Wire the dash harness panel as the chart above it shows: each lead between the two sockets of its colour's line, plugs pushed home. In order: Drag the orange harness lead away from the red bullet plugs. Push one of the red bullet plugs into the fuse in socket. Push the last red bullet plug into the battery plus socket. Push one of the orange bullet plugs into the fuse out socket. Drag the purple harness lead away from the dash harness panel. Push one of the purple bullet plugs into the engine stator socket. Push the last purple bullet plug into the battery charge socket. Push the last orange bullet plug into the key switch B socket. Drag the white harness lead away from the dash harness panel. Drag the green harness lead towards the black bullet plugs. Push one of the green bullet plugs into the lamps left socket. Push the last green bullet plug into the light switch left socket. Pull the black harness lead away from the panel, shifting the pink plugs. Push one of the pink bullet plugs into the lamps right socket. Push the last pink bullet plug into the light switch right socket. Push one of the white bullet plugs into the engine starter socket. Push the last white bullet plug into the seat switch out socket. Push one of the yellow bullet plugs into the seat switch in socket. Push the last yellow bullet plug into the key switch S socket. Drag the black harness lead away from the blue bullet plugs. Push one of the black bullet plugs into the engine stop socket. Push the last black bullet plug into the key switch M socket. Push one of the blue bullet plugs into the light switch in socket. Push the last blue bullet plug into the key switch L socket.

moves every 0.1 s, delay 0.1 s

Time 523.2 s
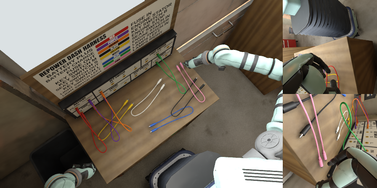C572 R556756373486579559411516457030t513511606i513569608m505537554e645700325 L438732248462580547409458498011t514477590i514444591m505464563e446674159

hold
hold
R500504499
R500509499501500500500
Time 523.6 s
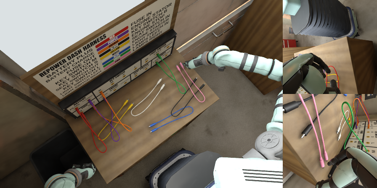C572 R556757373486579559411516458030t513511606i513569608m505538552e645701325 L438732247462580547409458498011t514477590i514444591m505464563e446674159

R501512499
R501513499
R500510499500500501500
R500508499t500498500i501502499
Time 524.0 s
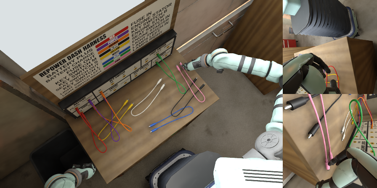C572 R556762373485579560411516458031t513511606i511570608m505538552e645704325 L438732247462580547409458498011t514477590i514444591m505464563e446674159

R497507498t500494500i502507499m500500502
R494506498i502507499
R493505497t500497500i502505500m500500502
R491501496t500498500i502504500m500499502
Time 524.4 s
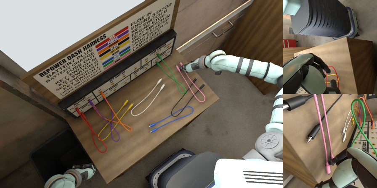C572 R554764372485579560411515458037t513506606i512573608m505538554e644706325 L438732247462580547409458498011t514477590i514444591m505464563e446674159

R492499494t500501500i501503500
R493499495i501502500
R497497498t500503500i501500500m500500499
R502494500t500504500i501498500m500501499
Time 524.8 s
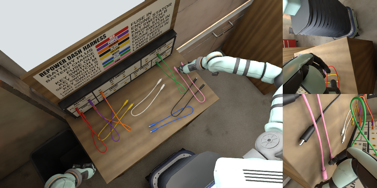C572 R551764370485579560411515458036t513506606i512573608m505537555e642707326 L438732247462580547409458498011t514477590i514444591m505464563e446674159

R504485501t500504500i501497500m500501498
R504477501
R503483499t500488499i500511498m500499508
Rt500491499i500510498
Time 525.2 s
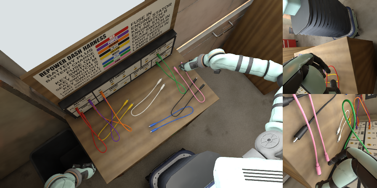C572 R552758371485579560411516458032t513510606i513570608m505538554e643703326 L438732248462580547409458498011t514477590i514444591m505464563e446674159

Rt500489499i500510498
R500499500i500504499
R500498500t500498498i500500498
R500496499t500504495i500493491
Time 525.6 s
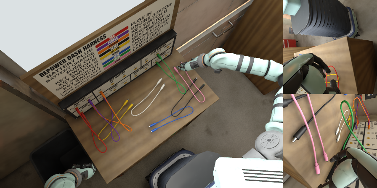C572 R552757371485579560411516458048t513498605i513581606m505536562e643703326 L438732248462580547409458498011t514477590i514444591m505464563e446674159

R501493499t500510488i500489486
R501488499t500511487i500490488
R500484499t500510490i501491493
R497483498499499501500t500509495i501490498
